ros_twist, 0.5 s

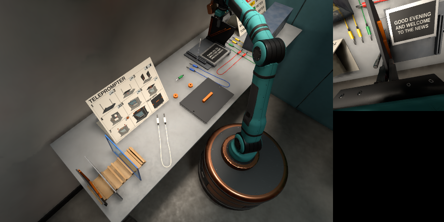R 593 -554 167, 0 0 -100, 19 98 0, 5. Base. Camera 216 742 1058, 29 -46 -84, -85 -53 0

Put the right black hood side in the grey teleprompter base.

twist: {linear: {x: -0.001, y: 0.007, z: -0.023}, angular: {x: -0.04, y: 0.00, z: 0.00}}
gripper: {position: 0.000}
cmd_vel: {linear: {x: 0.000, y: 0.000}, angular: {z: 0.000}}
